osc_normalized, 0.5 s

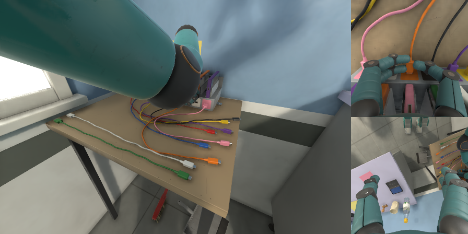R 360 -92 447, 0 0 -100, 0 100 0, 126, tips 0 -75 146, 12 74 147, -12 74 147. L 539 393 24, 2 1 -100, -33 95 1, 7, tips 0 15 129, 12 -7 130, -12 -12 130. Base. Head 46 31. Camera 170 64 254, 60 62 -52, 72 -70 0

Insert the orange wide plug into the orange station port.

[0.000, 0.000, 0.000, 0.000, 0.000, 0.000, -1.00, 0.000, 0.000, 0.000, 0.000, 0.000, 0.000, 0.000, 0.000, 0.000, 0.057, 0.023, -0.007, 0.037, -0.087, -0.010, 1.00, 0.000, 0.000, 0.000, 0.000, 0.000, 0.000, 0.000, 0.000, 0.000, 0.000, 0.000, 0.000, 0.000, 0.000]
